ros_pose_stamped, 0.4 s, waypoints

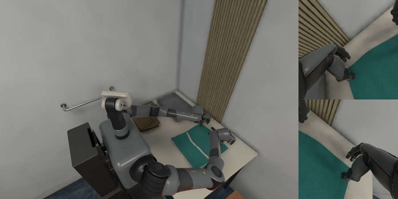R 740 -151 41, -5 0 -100, 100 -2 -5, 51, tips 17 13 123, 27 80 125, 6 81 124, -16 81 121. L 752 67 41, -5 0 -100, -100 4 5, 50, tips 16 -13 124, 27 -80 125, 6 -81 125, -16 -81 121. Base. Camera -6 -427 1034, 34 69 -64, 86 -50 -8
right_pose: {position: {x: 0.7398, y: -0.1508, z: 0.0405}, orientation: {x: -0.715, y: -0.699, z: 0.020, w: 0.018}}
right_gripper: {position: 0.0511}
right_thumb: {thumb_x: 0.0167, thumb_y: 0.0129, thumb_z: 0.1233}
right_index: {index_x: 0.0266, index_y: 0.0804, index_z: 0.1248}
right_middle: {middle_x: 0.0056, middle_y: 0.0806, middle_z: 0.1243}
right_ring: {ring_x: -0.0156, ring_y: 0.0806, ring_z: 0.1211}
left_pose: {position: {x: 0.7524, y: 0.0675, z: 0.0409}, orientation: {x: 0.694, y: -0.719, z: -0.016, w: 0.017}}
left_gripper: {position: 0.0504}
left_thumb: {thumb_x: 0.0164, thumb_y: -0.0133, thumb_z: 0.1237}
left_index: {index_x: 0.0266, index_y: -0.0800, index_z: 0.1250}
left_middle: {middle_x: 0.0056, middle_y: -0.0805, middle_z: 0.1245}
left_ring: {ring_x: -0.0156, ring_y: -0.0806, ring_z: 0.1210}
base: {forward: 0.0000, left: 0.0000, turn_left: 0.000}

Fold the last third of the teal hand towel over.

right_pose: {position: {x: 0.7414, y: -0.1509, z: 0.0152}, orientation: {x: -0.715, y: -0.698, z: 0.025, w: 0.022}}
right_gripper: {position: 0.0509}
right_thumb: {thumb_x: 0.0168, thumb_y: 0.0127, thumb_z: 0.1233}
right_index: {index_x: 0.0265, index_y: 0.0806, index_z: 0.1249}
right_ring: {ring_x: -0.0155, ring_y: 0.0810, ring_z: 0.1211}
left_pose: {position: {x: 0.7510, y: 0.0668, z: 0.0143}, orientation: {x: 0.694, y: -0.720, z: -0.019, w: 0.021}}
left_gripper: {position: 0.0507}
left_thumb: {thumb_x: 0.0165, thumb_y: -0.0131, thumb_z: 0.1237}
left_index: {index_x: 0.0264, index_y: -0.0802, index_z: 0.1250}
left_middle: {middle_x: 0.0056, middle_y: -0.0806, middle_z: 0.1245}
left_ring: {ring_x: -0.0155, ring_y: -0.0808, ring_z: 0.1211}
